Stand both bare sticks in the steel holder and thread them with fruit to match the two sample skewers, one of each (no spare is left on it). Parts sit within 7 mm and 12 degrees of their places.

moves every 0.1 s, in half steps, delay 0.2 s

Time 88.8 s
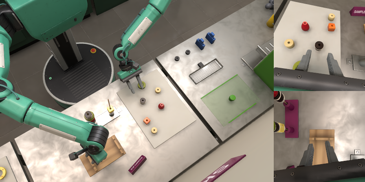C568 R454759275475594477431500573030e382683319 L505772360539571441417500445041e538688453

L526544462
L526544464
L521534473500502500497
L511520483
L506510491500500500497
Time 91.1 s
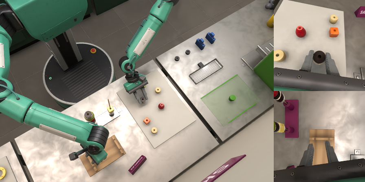C568 R454759275475594477431500573030e382683319 L511776350539571441416500445030e536689448

L427420499
L426424496
L426424496
L426422494
L427422490
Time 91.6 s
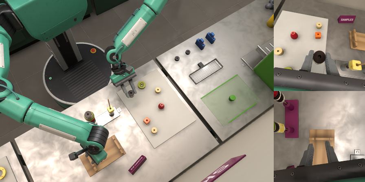C568 R454759275475594477431500573030e383683319 L493755349539571441416500445030e529675442

L429422487
L430424481e452452468
L433426477
L441434478
L458452485
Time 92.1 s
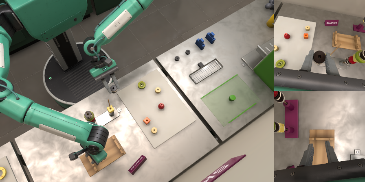C568 R454759275475594477431500573030e383683319 L474734345539571441416500445030e517662434

L477472490
L492488497
L500496502498500500500
hold
hold
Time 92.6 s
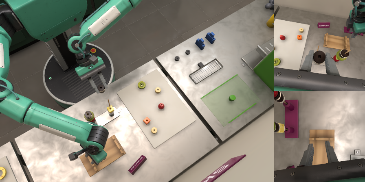C568 R454759275475594477431500573030e383683319 L466725341539571441416500445030e512658431

hold
hold
L501498504
hold
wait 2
L510498485
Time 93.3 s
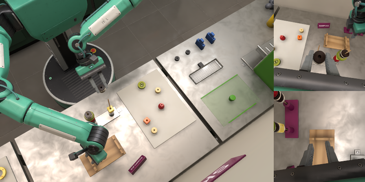C568 R454759275475594477431500573030e383683319 L466725342539571441416500445030e513658432

L523500467
L531504458
L531508460
L520512475
L505518493
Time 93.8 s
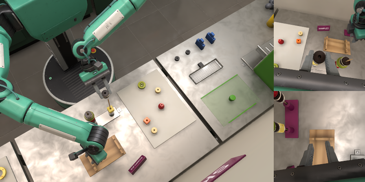C568 R454759275475594477431500573030e383683319 L473727332539571441416500445030e513662430

L498526502
L499532504e498514488
L499552504
L499572504
L500584502
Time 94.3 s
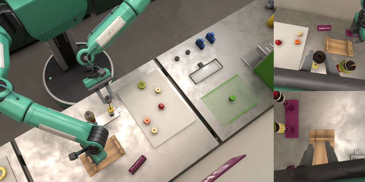C568 R454759275475594477431500573030e383683319 L473736332539571441416500445030e514666427

L500586502
L499580504
L499570504
L499548504
L500528502500500500497
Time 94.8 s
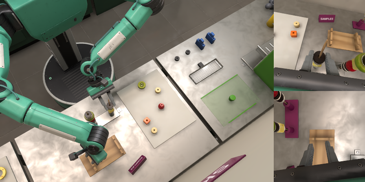C568 R454759275475594477431500573030e383683319 L473758332539571441416500445029e514679421

L500512502500500500496e495506493
L499504504500500500509
L499502504502500500497
L500502502502500500509
L500498502
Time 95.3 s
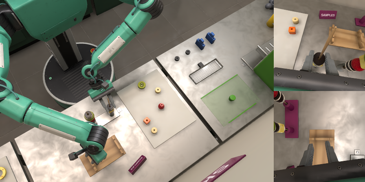C568 R454759275475594477431500573030e383683319 L472762332539571441416500445028e514681420

hold
hold
hold
L500498502500500500515
hold
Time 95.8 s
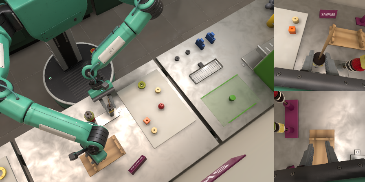C568 R454759275475594477431500573030e383683319 L472762332539571441416500445028e514681420

hold
hold
L494496511
L486490524
L480486539
L477486555
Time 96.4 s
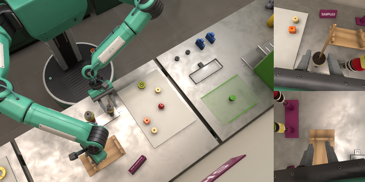C568 R454759275475594477431500573030e382683319 L472762333539571441416500445043e514680420

L493494560500500500512
L521504558
L545514562
L560518570
L565522575
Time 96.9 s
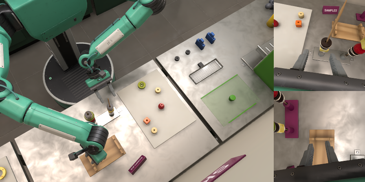C568 R454759275475594477431500573030e383683319 L472761348539571441416500445055e520678428

L565522577e551506575
L565522577
L563520575
L563520575
L561522575e548542603
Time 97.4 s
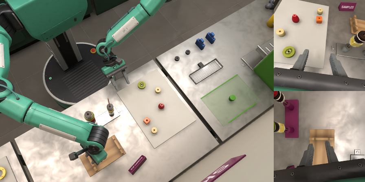C568 R454759275475594477431500573030e382683319 L489767368538571441416500445055e535681449

L552518565e543554600
L539512547e530552582
L522506526e516536551
L506504511
L500498502
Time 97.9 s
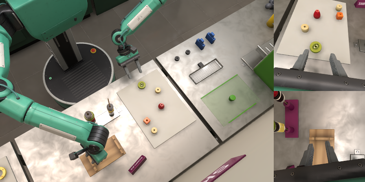C568 R454759275475594477431500573030e383683319 L503772384539571441416500445055e544692473

hold
hold
hold
hold
L496498499
hold
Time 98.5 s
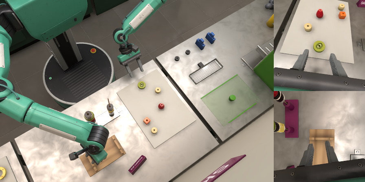C568 R454759275475594477431500573030e383683319 L504772384539571441416500445055e544692473

L498498500
hold
hold
L505508493
L511518483
L519534471
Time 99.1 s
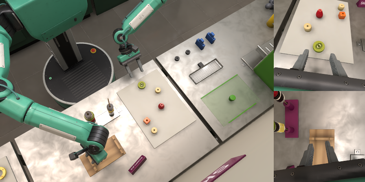C568 R454759275475594477431500573030e383683319 L504772383539571441416500445055e544692472

L526544464
L526542466
L519532473500500500497
L511520482500500500496
L506510491
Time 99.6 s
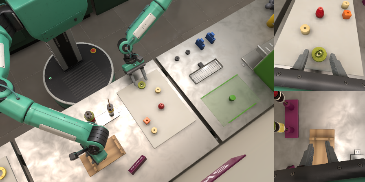C568 R454759275475594477431500573030e383683319 L511784374539571441417500445051e544698467

L501504496498500500497
hold
hold
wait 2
L500498502500500500497
L500498502500500500496
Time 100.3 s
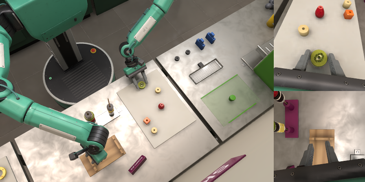C568 R454759275475594477431500573030e382683319 L511785373539571441417500445048e544700466

hold
L498498500500500500497
hold
L498498502500500500496
L498488502500500500509
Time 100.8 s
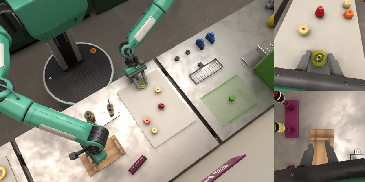C568 R454759275475594477431500573030e383683319 L511785373539571441417500445042e544700466

L498468502
L487442494500500500497
L471420481500500498509e488444476
L452414468
L438418460500500500500
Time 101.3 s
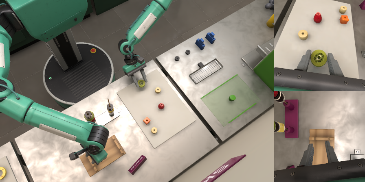C568 R454759275475594477431500573030e383683319 L507771370539571441416500445042e543692465

L432424457
L430426454
L430426454
L428424454
L430424456
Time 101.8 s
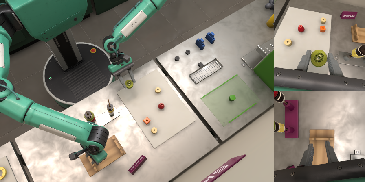C568 R454759275475594477431500573030e383683319 L491753359539571441416500445042e534679449

L430424456e448452445
L432424455
L432426457
L441436462
L456450473
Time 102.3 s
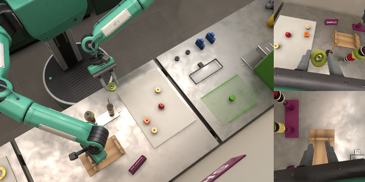C568 R454759275475594477431500573030e383683319 L472733347539571441417500445042e520666435

L474470484
L490486496
L500496502
hold
hold
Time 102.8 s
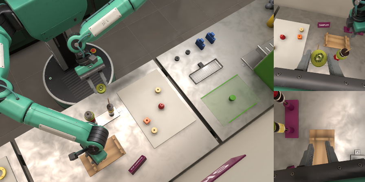C568 R454759275475594477431500573030e383683319 L465726342539571441416500445042e515663430

hold
hold
hold
L501498504
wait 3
L510500487
L521500473
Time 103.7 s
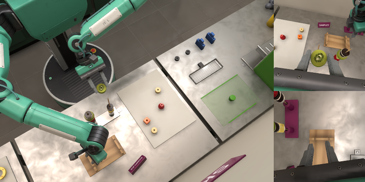C568 R454759275475594477431500573030e383683319 L466726342539571441416500445042e515663431

L528502462
L531502458
L522510473
L510516489e501510494
L502518500
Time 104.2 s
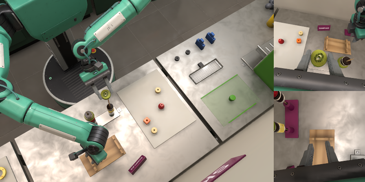C568 R454759275475594477431500573030e383683319 L472727333539571441416500445042e516666429

L500522502
L500538502
L500556502
L500570502
L498574502
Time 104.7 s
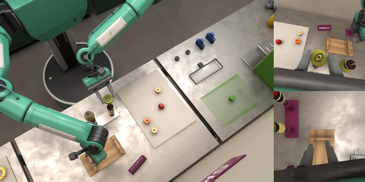C568 R454759275475594477431500573030e383683319 L473737333539571441416500445042e516671427

L497570504
L500558502
L500542502
L500524502e495512491
L499508504
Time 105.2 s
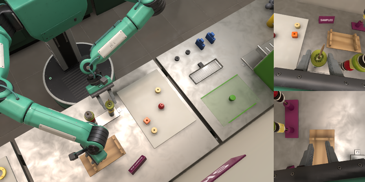C568 R454759275475594477431500573030e382683319 L473754332539571441416500445042e516681422

L499502504
hold
hold
L500500502500500500513
hold
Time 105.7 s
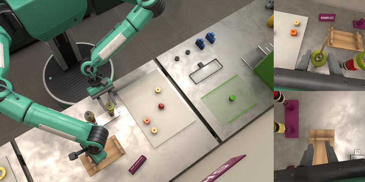C568 R454759275475594477431500573030e383683319 L472756333539571441416500445042e516681422

hold
hold
L499496506
L489492518
L480486535
L482482550
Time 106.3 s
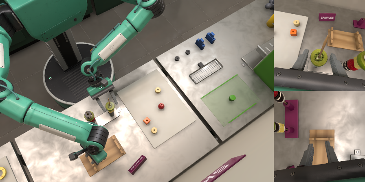C568 R454759275475594477431500573030e382683319 L472756333539571441416500445055e516681422

L499480559500500500497
L537480548
L574484532502500500497
L595500511
L601516490500500500497
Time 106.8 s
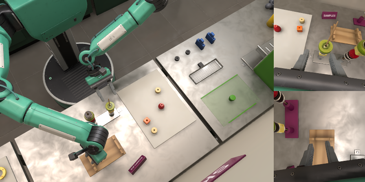C568 R454759275475594477431500573030e383683319 L477751346539571441416500445049e523677432

L596530469
L586538455500500500497e515530508
L578542444e504534490
L572546441498500498497e499538482
L571548438
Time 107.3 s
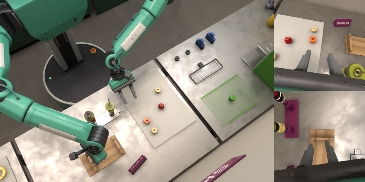C568 R454759275475594477431500573030e382683319 L500758338538571441416500445043e530684439

L566544440
L554534452
L535522469
L515510484
hold
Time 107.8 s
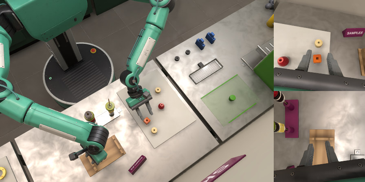C568 R454759275475594477431500573030e382683319 L518770323539571441416500445040e529693434

hold
L500498502
L502500500
L505508495
L508520485
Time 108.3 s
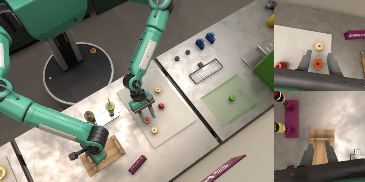C568 R454759275475594477431500573030e382683319 L519772321539571441416500445040e529694433

L517536472
L524546461
L522544465
L519534473500500500497
L513520482
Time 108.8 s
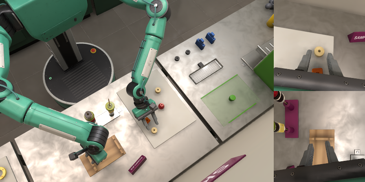C568 R454759275475594477431500573030e382683319 L524782313539571441416500445040e525702427

L506510491498500500496
L502502498
L502500502500500500497
hold
hold
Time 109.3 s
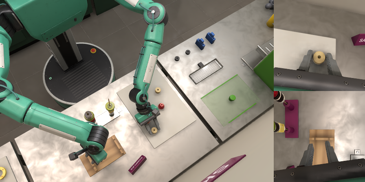C568 R454759275475594477431500573030e382683319 L526785310539571441416500445033e523705425

L498498502
hold
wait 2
L500498502500500500497
L500498502500500500496
hold
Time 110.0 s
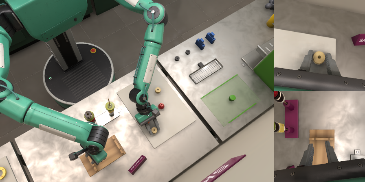C568 R454759275475594477431500573030e382683319 L526785310539571441416500445033e523705425

hold
L500488502
L497472504
L490450511e502468502
L476428521e506448513
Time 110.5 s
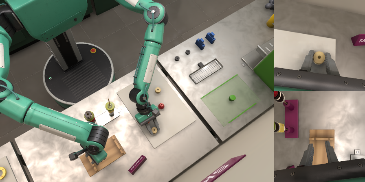C568 R454759275475594477431500573030e382683319 L526782311539571441416500445030e524704426

L460422534
L446432546
L439440551
L435440554
L437442555
